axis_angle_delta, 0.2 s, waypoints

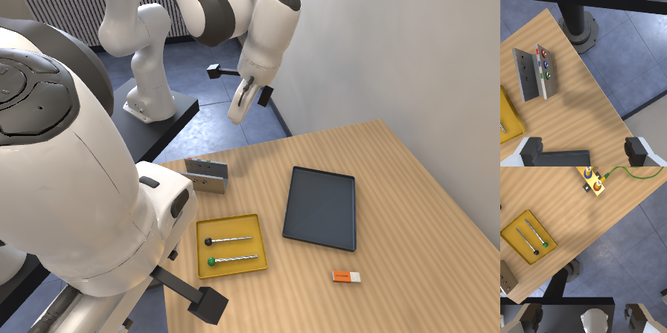R 630 -286 296, 0 0 -100, 0 -100 0, 80. L 533 181 196, -26 -7 -96, -13 99 -4, 80. Camera 783 -335 657, -25 58 -77, 91 42 2

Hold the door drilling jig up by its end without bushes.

right position: 0.0 0.0 0.0
left position: -0.1 -4.0 -3.1; rotation: -0.15 0.93 0.33 7.5
